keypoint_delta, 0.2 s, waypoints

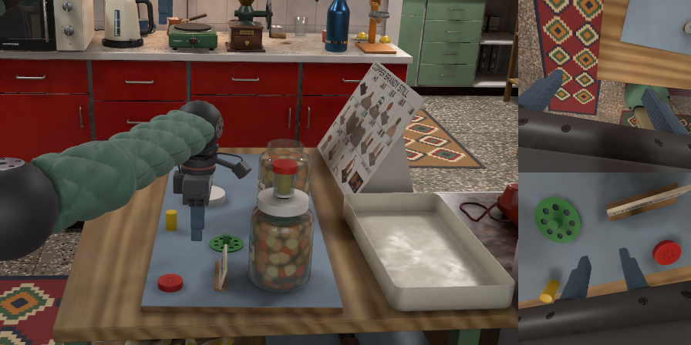R -96 581 1183, 0 100 0, 0 0 -100, 40. L -237 284 1847, 0 100 0, 0 0 -100, 110. Camera 661, 1 36 93, 100 -4 0

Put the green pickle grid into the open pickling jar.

R521482527501501499502501499 L499500500
